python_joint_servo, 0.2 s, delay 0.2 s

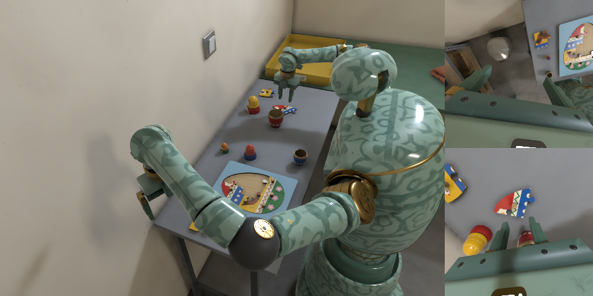R joints 103 81 -90 103 -124 105 88, 468 -466 92, 1 1 -100, -99 17 -1, 42. L joints 151 57 -119 86 -113 129 130, 520 397 309, 1 -1 -100, -48 -88 1, 110. Torso joints 199. Base. Camera 150 748 939, 36 -63 -68, -90 -43 -8
right.servo_j([1.796, 1.419, -1.579, 1.797, -2.166, 1.840, 1.539])
right.gripper.move(0.042)
left.servo_j([2.630, 1.003, -2.068, 1.495, -1.980, 2.243, 2.274])
left.gripper.move(0.110)
torso.move(0.199)
base.move(0.000, 0.000, 0.000)

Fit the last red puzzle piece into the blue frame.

right.servo_j([1.698, 1.410, -1.600, 1.710, -2.132, 1.686, 1.560])
